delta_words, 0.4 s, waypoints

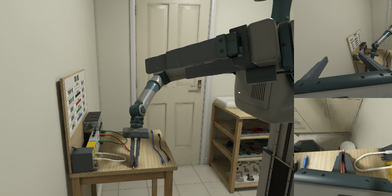R -60 513 825, -4 84 -55, -100 0 8, 11. L 53 31 367, -78 23 58, 62 16 77, 128. Base. Camera 1380, 0 23 97, 100 0 0

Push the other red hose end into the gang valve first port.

R left 20 up 37 away 18 cw 9 close 11 L left 1 tipaway 0 B500500500
